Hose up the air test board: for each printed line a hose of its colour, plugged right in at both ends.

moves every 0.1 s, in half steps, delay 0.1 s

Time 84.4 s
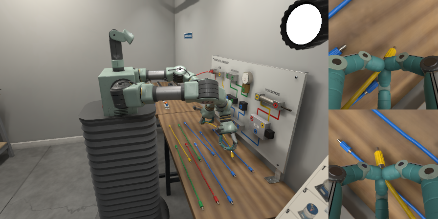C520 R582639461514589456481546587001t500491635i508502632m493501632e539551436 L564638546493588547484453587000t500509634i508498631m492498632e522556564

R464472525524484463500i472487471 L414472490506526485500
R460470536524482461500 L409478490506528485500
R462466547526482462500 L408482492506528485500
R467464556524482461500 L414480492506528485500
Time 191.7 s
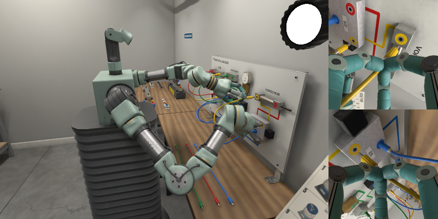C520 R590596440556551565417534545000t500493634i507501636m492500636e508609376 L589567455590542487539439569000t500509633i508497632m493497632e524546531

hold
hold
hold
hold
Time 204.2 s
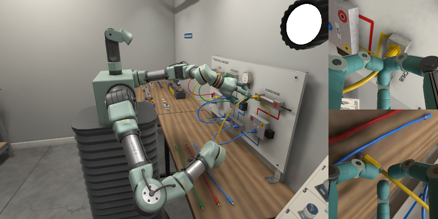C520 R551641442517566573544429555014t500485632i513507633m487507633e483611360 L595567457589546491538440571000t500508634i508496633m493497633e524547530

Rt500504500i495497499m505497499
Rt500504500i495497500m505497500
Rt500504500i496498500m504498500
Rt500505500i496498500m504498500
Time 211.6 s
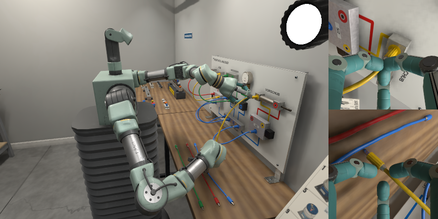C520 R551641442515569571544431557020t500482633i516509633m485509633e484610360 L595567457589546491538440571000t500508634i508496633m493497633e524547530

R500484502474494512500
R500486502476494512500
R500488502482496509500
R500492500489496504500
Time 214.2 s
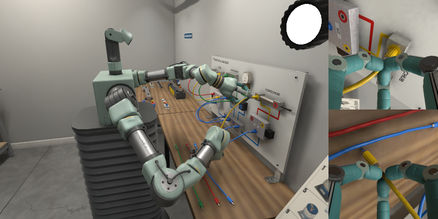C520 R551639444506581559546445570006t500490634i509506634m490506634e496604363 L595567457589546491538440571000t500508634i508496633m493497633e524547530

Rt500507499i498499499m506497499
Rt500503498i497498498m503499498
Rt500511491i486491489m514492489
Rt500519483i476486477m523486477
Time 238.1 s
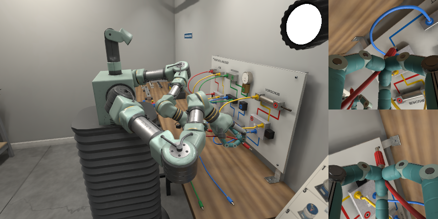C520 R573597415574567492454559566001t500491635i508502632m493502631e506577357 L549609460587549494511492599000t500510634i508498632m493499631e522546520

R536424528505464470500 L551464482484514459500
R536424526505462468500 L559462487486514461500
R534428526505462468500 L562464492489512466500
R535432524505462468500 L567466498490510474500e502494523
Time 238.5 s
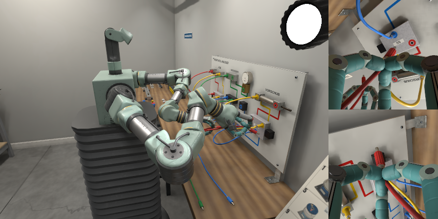C520 R580585420584554510451565558001t500491635i508502632m493502631e502575354 L558603456595527483518497598000t500510634i508498632m493499632e524555524

R537436524505462468500i473487472 L570468503493508483500e503494531
R535442522503460468500 L573472510
R533450521503460468500 L573478512497504495500
R532454517503460468500 L573480514
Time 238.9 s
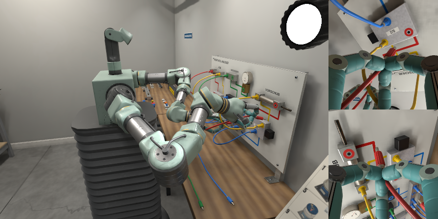C520 R586575424587539529451572549001t500491635i508502632m493502631e498575352 L569598456596515478523499597000t500510634i508498632m493499632e524554529

R528464513505464470500 L569486513498500502500e498472510
R525470510504470474500 L563490512e497472504
R519480509503478482500 L555492509
R513486506 L545494509500500502500
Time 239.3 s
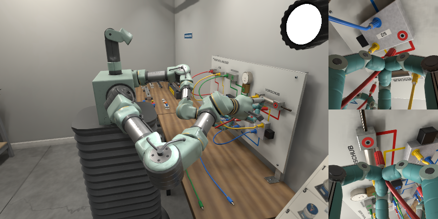C520 R591569427584524548454579541001t500491635i508502632m493502631e495575350 L581596458596514477523500597000t500510634i508498632m493499632e524550531

R509490506 L533494507
hold
R499496506502500498500
L500498502
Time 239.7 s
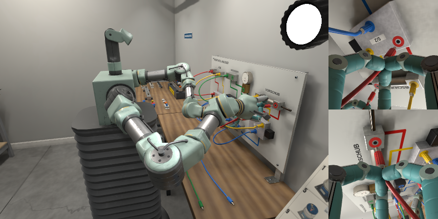C520 R594567427583520552455581539001t500491635i508502632m493502631e496575350 L588595459596515477523500597000t500510634i508498632m493499632e524548531

hold
R498496502500500500500
hold
hold
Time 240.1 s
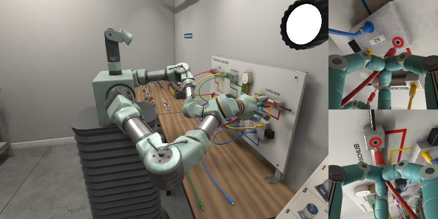C520 R594567427583519553456580540001t500491635i508502632m493502631e496575350 L588595459596515477523500597000t500510634i508498632m493499632e524548531

hold
R503498496 L500502510
R507498491 L506506515
R511498496 L512506516
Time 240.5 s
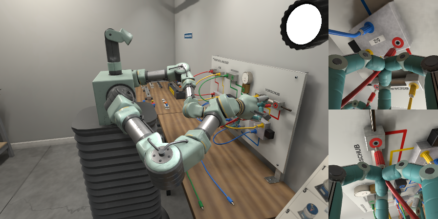C520 R594567427583520553456580540001t500491635i508502632m493502631e496575350 L589596459596515477523500597000t500510634i508498632m493499632e524548532

R510498504 L513502508
R508498511 L512496502
R506496511 L508494499e500506498
R507496507 L506492499500498502500e502514502
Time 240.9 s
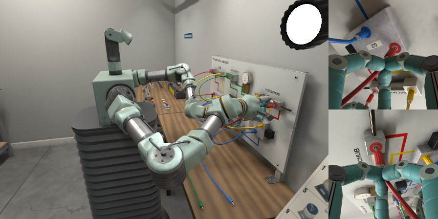C520 R596568427583520553456580540001t500491635i508502632m493502631e497576351 L591597461596515477523500597000t500510634i508498632m493499632e524549533

R508494503500500502500 L508492501499494506500e502516502
R512496504 L512492502499492508500
R514496504 L514494502
R514498504 L512496502499496504500
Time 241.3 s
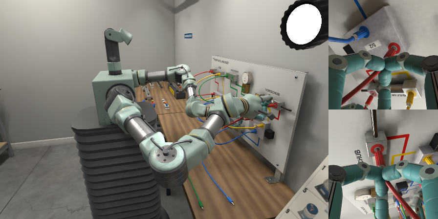C520 R598567428582520553455580540001t500491635i508502632m493502631e499576352 L592596460596518479521501598000t500509634i508498632m494499632e524551533

L512498504
L510498504500498502500
hold
hold
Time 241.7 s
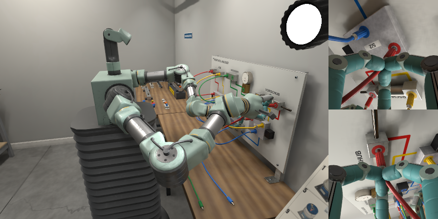C520 R598567428582520553455580540001t500491635i508503632m493502631e500576353 L593596460596519480520502598000t500509634i508498632m494499632e524551532

hold
R518504503 L517500511
R528506504 L526502514
R538508504 L537504520
R544506505t500522479 L546504519
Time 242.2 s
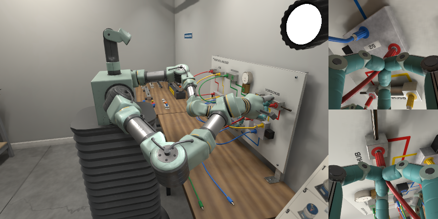C520 R599567428582520553455580540001t500491634i508503632m493502631e501577354 L594596460596520480520502598000t500509634i508498632m494498632e524551532

R552506506i473486473 L551502520
R556508507498502502500 L558504519
R553510508 L556504519t500479480
Li471514473
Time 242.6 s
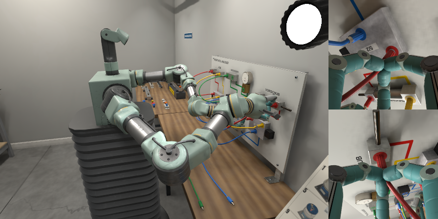C520 R602567428582520553455580540001t500492634i508504631m493504631e504578356 L596596461596520480520502598000t500509633i509497631m494498631e524552533

Rm526485475 Lm526514474
Rt500520481
hold
Ri473484475m526484476
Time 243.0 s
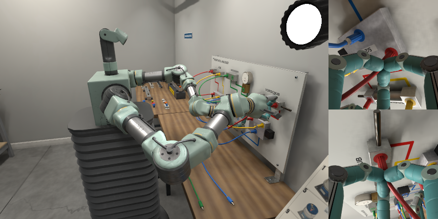C520 R602567428582520553455580539001t500494633i509505631m493505630e505578357 L597596461596520479521502598000t500508633i509497631m494497631e524552533

R532510505 L532502515e499490496
R512508502 L512502512e499488496
R496506499 L497500508
R484502498 L487498504
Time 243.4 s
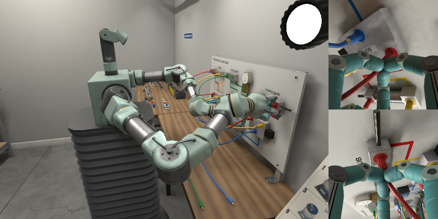C520 R602567428582521553455580539001t500493633i509505631m493505630e505578356 L596596461596520480520502598000t500508633i509497631m494497631e524551532

R482500499i473484474 L483498503m526514473
R482500499m526485474 L483498503
R486498502t500521479i473485473 L485496504
Ri472485472m527486473
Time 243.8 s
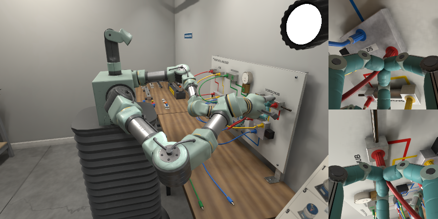C520 R600567428582521553455580539000t500492635i508503632m493503631e501576353 L595596461596520481519502598000t500509634i508497632m494498632e524551533

Rt500522478 L489496502
Ri472486471m527486472 Lt500478478i471514471m527514471
Rt500523477i472486470
Rm528486471
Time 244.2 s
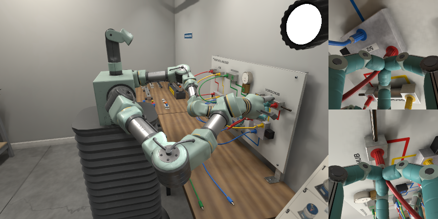C520 R600567427583521552455580539000t500492636i508503633m493502632e500576353 L594596461596520481519502598000t500509635i508498633m494498632e524551533

Ri472486471m527486472 Lt500478478m527513471
Rt500516483i478490480m520490481 Lt500484484i478510480m520509480
R494496501t500502492i494499493m505499494 L493498503t500497492i494501493m504500493
R496496501t500492496i506506499m493506499 Lt500507497i506494499m492493499
R496494499t500490497i508508500m491508500 Lt500509498i508492500m491492500
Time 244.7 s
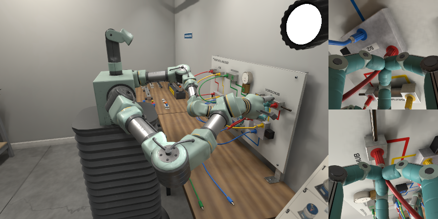C520 R599567427583521552455580539001t500491635i509502633m493502632e500576352 L594596461596519481519502598001t500509635i508498633m493499632e524551533

R492490497i508508500m491508501 L489496508t500510501i508492500m491492501
R489482490t500496501i505504501 L485494516t500504501i506494501m495496501
R482474485i501501500m499501500 L477494529i502499500m499499500
R473468480i499499500 L466496537i499501500m501501500
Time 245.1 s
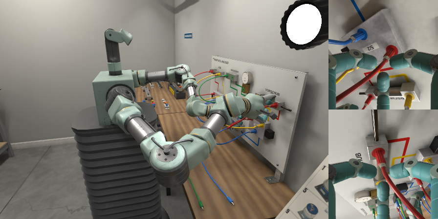C520 R599566426583521552455580539022t500482632i516510632m483510632e499575352 L593596462596520481519502598022t500518632i516490632m484490632e524551534

R460472482 L453496531e500494526
R450480486m501499500 L444496520
R437490490 L434494506
R429494489500502502500 L427496501
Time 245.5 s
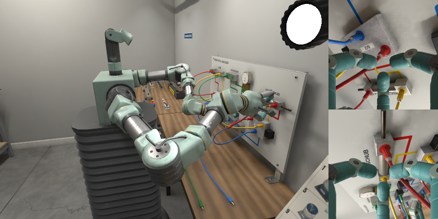C520 R594563423583521552455580539021t500482633i516509632m484509632e494571348 L587596466596520481519502598020t500518633i516491632m484491632e524550539

R423492478498510512500 L416498495e501516492
R420486465496520524500 L406502493501498504500e502526488
R422498457492524535500 L402504493503496507500
R424514456489524541500 L401508497506494513500
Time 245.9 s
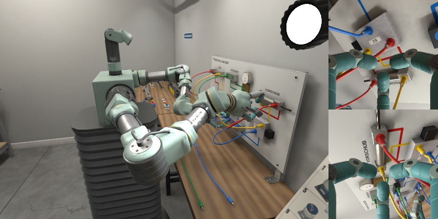C520 R583562419584526548452578541020t500482633i515509632m484509632e484564343 L574596465596520481519502598020t500518633i515491632m484491632e524552539

R432532457487522545500e477476492 L409516502507492517500e502530474
R439540460487522544500e488486496 L414524507510490524500e500524472
R449538464485524544500 L421536512512488528500e501522470
R457532467485526542500 L426544519515486533500e500518472
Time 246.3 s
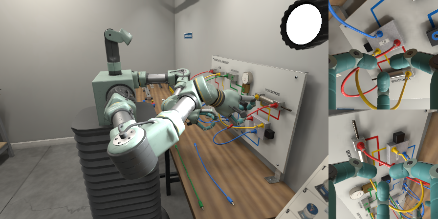C520 R572566411581548535441568543020t500482633i515509632m484509632e479559341 L559599465594529486515500599020t500518633i515491632m484491632e525557536

R466524472486530538500 L431550524515486535500e500508472
R473520476488534537500 L435554528516484537500
R479522478489538533500 L436558530516484539500
R483528481491542529500 L436560532518484541500
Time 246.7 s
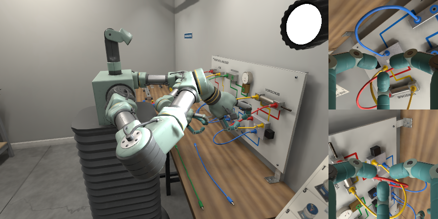C520 R566572405572567518434557549020t500482633i515509632m484509632e485561343 L548607468588548495508494600020t500518633i515491632m484491632e525559531

R484550483494542525500 L434564532517482543500
R484574485496542524500 L432566534519482544500
R484602487499540522500 L434566532517482543500e499514482
R483622489499536520500 L438562531518484541500e497526491
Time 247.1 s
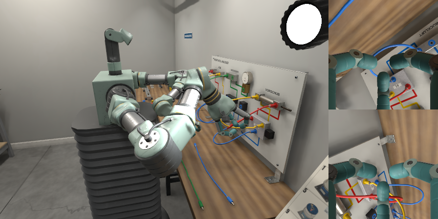C520 R563580402563578500438549561020t500482633i515509632m484509632e493563347 L537619473574567508501486599020t500518633i515491632m484491632e524557527

R481636493499532520500 L445558530516484539500e499532496
R481640495497530518500 L451552527514486537500e500536502
R480640499495530519500 L457550528515486535500
R480640501493532519500 L464548525514486537500
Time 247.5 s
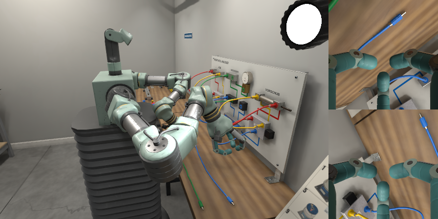C520 R561601399552585489446543572020t500482633i515509632m484509632e494568348 L528629478556580521496477597020t500518633i515491632m484491632e524561525

R481630503488536522500 L480542525514486537500
R483616503486538524500 L496536524514484537500
R487594504484540524500 L517528521514484537500
R491576505482540523500 L533520519515486535500
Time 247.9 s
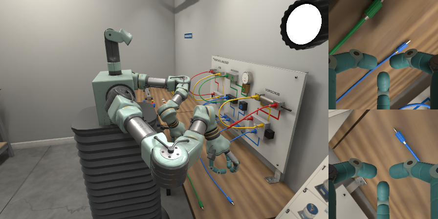C520 R557624399538589475456541580020t500482633i515509632m484509632e500577353 L523637482537588531494468595020t500518633i515491632m484491632e524566527

R493558505482538522500 L550512516515486535500e498530514
R495546505483532518500 L563506514515486535500e496528499
R495536503488524512500 L567502513513486532500
R495528503491514507500 L565500510512488528500
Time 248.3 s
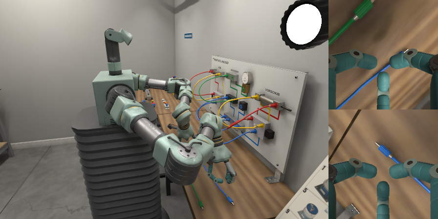C520 R556636399520590460468544584020t500482633i515509632m484509632e510581361 L530640485515590541494460591020t500518633i515491632m484491632e524570529

R496520501496508501500 L551498508509492522500
R496512501 L538498506506494515500
R496506501 L521496505503496509500
L509496506501498504500
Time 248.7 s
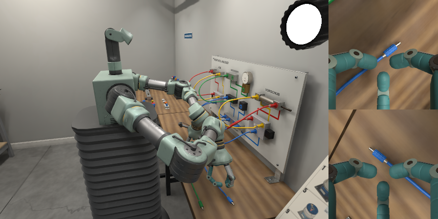C520 R556640399515588456472547584020t500482633i515509632m484509632e512583364 L539640486499589546495454588020t500518633i515491632m484491632e523572526

hold
hold
hold
hold
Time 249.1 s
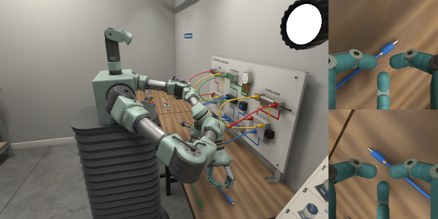C520 R556641399515588456472547584020t500482633i515509632m484509632e512583364 L540640487497588547495453588020t500518633i515491632m484491632e523572525

hold
hold
L498498500
L500498500
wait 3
R500510500 L497512504500502500500
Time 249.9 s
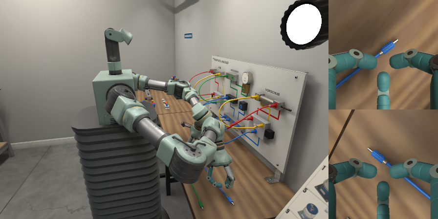C520 R555641399515588456472547584020t500482633i515509632m484509632e512583364 L541640487497588547495453588020t500518633i515491632m484491632e523572525

R503524496498498500500t500504498i496498497m505498497 L499526506500504500500t500496498i496502498m504502498
R505540495t500502500i498499500m502499500 L499542508500506500500t500498500i499501501m502501501
R505546495500496500500t500504498i494497497m506497497 L501550508500506498500t500495498i494503497m506503497
R503542496t500500501i501500502m499500502 L499544508t500501501i501500501m499500501e489552502
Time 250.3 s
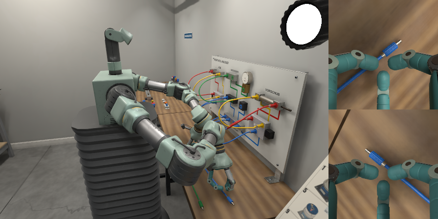C520 R556645398515588455472547583015t500484632i513508631m487508631e511586364 L541645487498588547497453588015t500516632i514492632m487492632e523575525

R500534498500498500500 L499536506t500501501i501500501m499499501
R498520502 L497522504
R498512502i501501501 L497512504
hold
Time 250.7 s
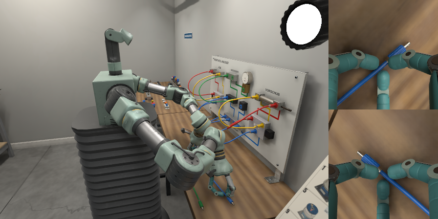C520 R557651397515588456471547583015t500484632i514508633m487507633e510590365 L541651488499588547498453588015t500516633i514493632m487492632e521582526

Li500499500
Rm499501500 L498502502
hold
Rt500499501 Li501499501
